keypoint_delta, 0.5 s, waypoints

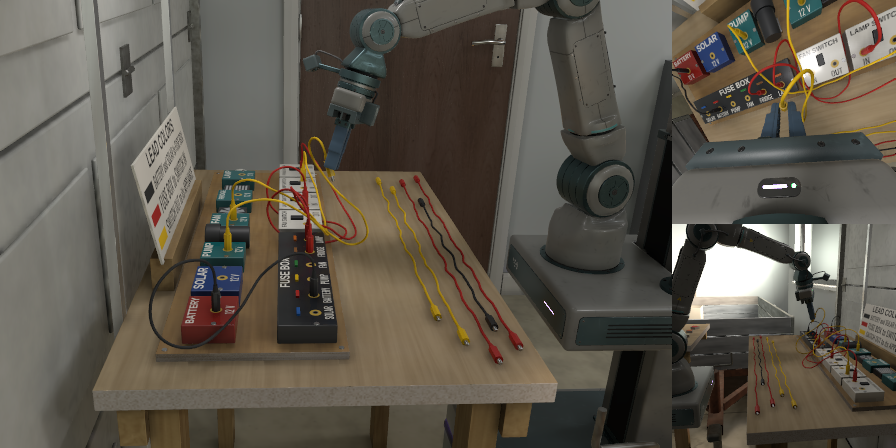R 5 313 1101, -28 95 -15, 20 21 96, 11. Base. Camera 1266, 1 36 93, 100 -3 0

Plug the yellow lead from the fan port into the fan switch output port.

R492541576451484531437473512 B500500500
